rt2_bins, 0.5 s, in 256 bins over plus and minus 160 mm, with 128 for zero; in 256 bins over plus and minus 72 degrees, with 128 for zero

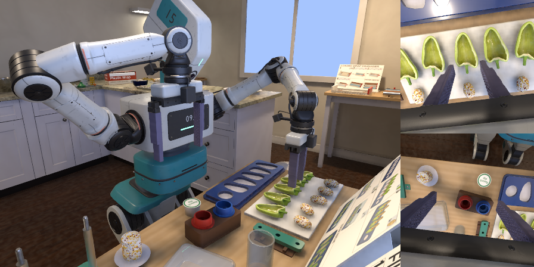R 310 -208 231, 0 0 -100, 0 100 0, 128. L 480 144 64, 0 0 -100, -5 100 0, 54. Base. Camera 777 -646 466, -64 71 -29, 74 67 -1

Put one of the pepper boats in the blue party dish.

0 128 128 128 128 128 128 0 128 128 110 128 128 128 147 128 128 128
